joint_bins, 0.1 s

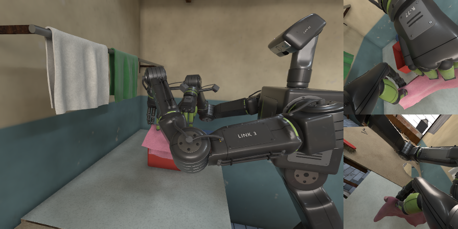R joints 68 22 -47 111 87 -87 -4, 382 21 288, -3 8 -100, 8 99 8, 1, tips 14 36 125, 21 52 126, 5 52 127, -13 48 122, -28 49 109. L joints 74 17 -45 86 78 -95 -22, 511 26 288, 4 8 -100, -18 98 7, 5, tips 15 -28 124, 21 -48 125, 8 -48 126, -13 -47 122, -28 -49 109. Torso joints 477. Base. Camera 300 682 487, 23 -95 -21, -97 -24 4

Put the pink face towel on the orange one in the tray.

127 129 129 128 129 128 127 1 128 128 128 128 128 128 128 128 128 128 128 128 128 128 128 128 127 127 127 128 128 128 0 128 128 128 128 128 128 128 128 128 128 128 128 128 128 128 128 129 122 127
